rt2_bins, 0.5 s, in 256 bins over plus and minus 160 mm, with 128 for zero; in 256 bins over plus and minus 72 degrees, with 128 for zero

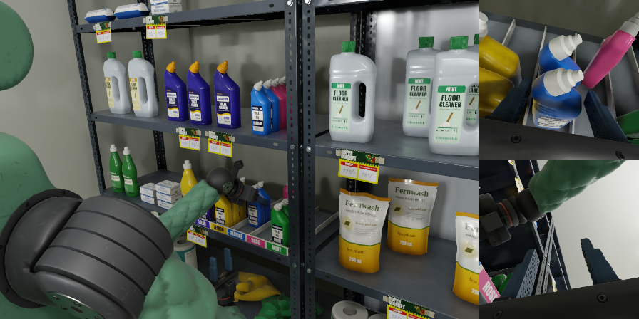R 713 -46 -1, 0 0 100, -97 26 0, 55. L 949 -76 99, 77 -25 -59, -31 -95 0, 68. Base. Camera -236 -583 642, 86 41 -29, 41 -91 -6

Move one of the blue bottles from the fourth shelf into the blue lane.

0 128 128 128 128 128 128 127 72 139 177 126 125 131 96 128 128 128
